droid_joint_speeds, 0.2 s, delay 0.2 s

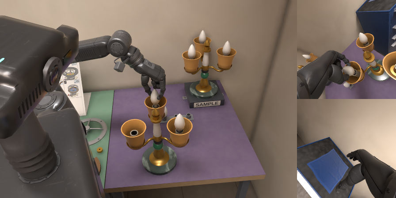R joints 18 109 19 87 108 -90 3, 337 -518 510, 0 0 -100, 100 0 0, 96, tips 15 -12 123, 21 106 124, 4 106 125, -13 107 122, -28 104 102. L joints 100 98 -87 128 97 -64 0, 330 352 268, 0 0 -100, -87 50 0, 8, tips 4 -30 124, 25 -62 125, 7 -44 71, -10 -41 65, -21 -41 58. Torso joints 376. Base. Camera 91 -308 811, 24 74 -62, 93 -37 -8

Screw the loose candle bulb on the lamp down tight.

[0.00, 0.00, 0.00, 0.00, 0.00, 0.00, 0.00, 0.00, 0.000, 0.000, 0.000, 0.000, 0.000, 0.000, 0.000, 0.000, 0.000, 0.000, 0.000, 0.000, 0.000, 0.000, 0.000, 0.00, 0.00, 0.00, 0.00, 0.00, 0.00, 0.00, 0.96, -0.041, 0.046, 0.005, 0.031, -0.042, 0.010, 0.000, 0.000, 0.000, 0.000, 0.000, 0.000, 0.000, 0.000, 0.000, 0.000, 0.000, 0.000, 0.00]
